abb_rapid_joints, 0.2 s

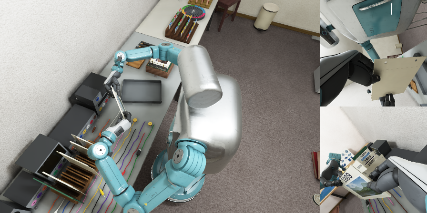R joints 69 44 -63 87 129 -61 24, 470 -80 292, -63 72 -30, 78 57 -27, 0, tips 14 37 124, 23 52 126, 6 53 124. L joints 38 36 -27 114 122 -69 -114, 386 44 313, 32 -86 -39, 81 46 -36, 2, tips 15 -38 124, 24 -54 125, 6 -55 126. Torso joints 327. Base. Camera 150 475 1110, 8 -55 -83, -98 -22 5
T_ROB_R: MoveAbsJ [68.7,44.2,-63.1,87.2,128.9,-60.9,23.9], vmax, fine, tool0;
T_ROB_R: g_MoveTo 0.4;
T_ROB_R: Set_thumb [14.4,37.3,124.3];
T_ROB_R: Set_index [23.4,52.1,126.0];
T_ROB_R: Set_middle [6.1,53.3,124.4];
T_ROB_L: MoveAbsJ [37.6,35.6,-27.1,113.6,121.9,-69.5,-113.8], vmax, fine, tool0;
T_ROB_L: g_MoveTo 1.7;
T_ROB_L: Set_thumb [14.8,-37.6,124.3];
T_ROB_L: Set_index [23.7,-53.5,125.5];
T_ROB_L: Set_middle [5.8,-55.0,125.7];
Set_torso [326.8];
Set_base [0.0,0.0,0.0];

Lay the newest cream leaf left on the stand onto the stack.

T_ROB_R: MoveAbsJ [68.7,44.2,-63.1,87.2,128.9,-61.0,23.8], vmax, fine, tool0;
T_ROB_R: g_MoveTo 0.0;
T_ROB_R: Set_thumb [16.8,55.1,117.6];
T_ROB_R: Set_index [21.0,42.0,121.9];
T_ROB_R: Set_middle [5.6,47.6,121.2];
T_ROB_L: MoveAbsJ [37.6,35.6,-27.0,113.6,122.0,-69.5,-113.8], vmax, fine, tool0;
T_ROB_L: g_MoveTo 3.6;
T_ROB_L: Set_thumb [14.7,-37.4,124.2];
T_ROB_L: Set_index [23.7,-55.6,125.5];
T_ROB_L: Set_middle [5.8,-57.0,125.7];
Set_base [0.0,-0.1,0.0];
